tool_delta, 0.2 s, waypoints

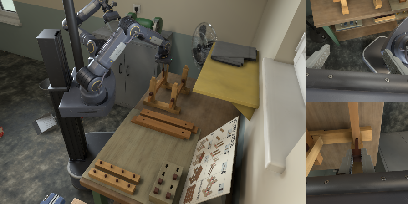R 117 746 1320, 9 97 24, -93 0 37, 17. L -231 553 1532, 47 79 -39, -63 0 -77, 110. Base. Camera 928, 3 62 78, 100 -5 0

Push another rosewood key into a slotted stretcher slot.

R495500514500500500483 L500500500
